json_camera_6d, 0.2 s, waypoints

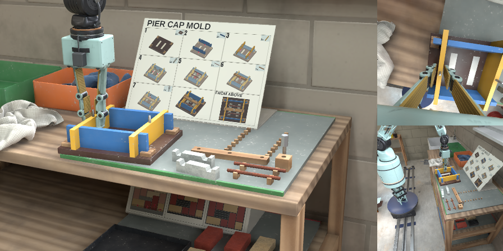R -268 -15 1661, 2 94 33, 94 10 -33, 26. Base. Camera 603, -2 -94 -33
{"arm": {"position": [-0.268, -0.015, 1.661], "rotation": [0.341, -0.315, 0.886, 0.940, 0.098, -0.327], "gripper": 0.026}, "base": [0.000, 0.000, 0.000]}

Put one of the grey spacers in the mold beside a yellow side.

{"arm": {"position": [-0.269, -0.044, 1.651], "rotation": [0.341, -0.315, 0.886, 0.940, 0.099, -0.327], "gripper": 0.026}, "base": [0.000, 0.000, 0.000]}
